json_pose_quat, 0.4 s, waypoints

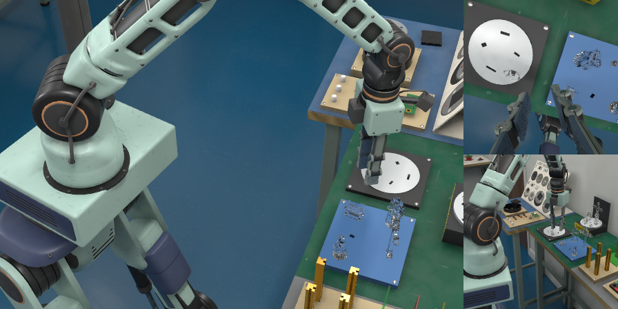R 409 358 94, 1 0 -100, 68 -73 1, 34. Base. Camera 731 -580 1034, -41 60 -69, 83 55 -2
{"arm": {"position": [0.409, 0.358, 0.094], "rotation": [0.003, 0.930, 0.368, 0.002], "gripper": 0.034}, "base": [0.000, 0.000, 0.000]}

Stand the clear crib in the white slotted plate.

{"arm": {"position": [0.415, 0.316, 0.094], "rotation": [0.001, 0.990, 0.143, 0.002]}}
